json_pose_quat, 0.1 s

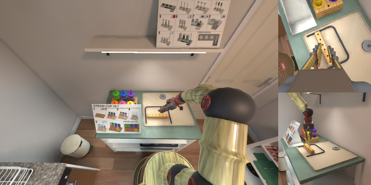R 523 -18 153, 16 42 -89, 93 -36 0, 23. Base. Camera 55 191 916, 67 0 -74, 1 -100 0
{"arm": {"position": [0.523, -0.018, 0.153], "rotation": [0.132, -0.803, -0.548, -0.193], "gripper": 0.023}, "base": [0.000, 0.000, 0.000]}

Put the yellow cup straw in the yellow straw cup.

{"arm": {"position": [0.523, -0.018, 0.152], "rotation": [0.130, -0.804, -0.549, -0.190], "gripper": 0.000}}
